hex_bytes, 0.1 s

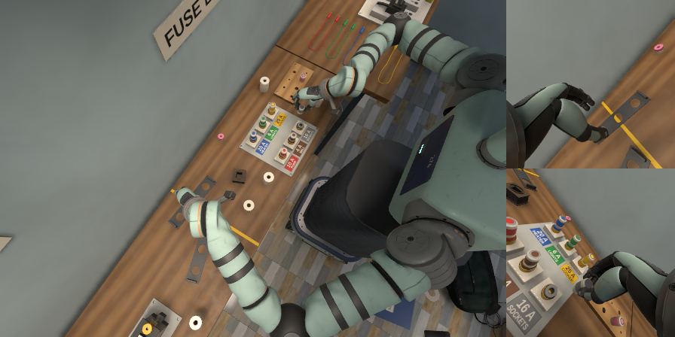R 186 750 459, 0 100 0, -93 0 36, 14, tips 12 26 104, 18 53 105, 3 53 105. L -160 710 121, 0 100 1, 80 0 -59, 45, tips 12 -11 104, 18 -69 105, 3 -68 105. Base. Camera 860, 2 95 30, 100 -2 0

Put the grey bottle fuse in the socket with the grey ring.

86F7C3805800800800FFD8008008008008008008008008008008008008008008006DE800800800800800800800800800800800800
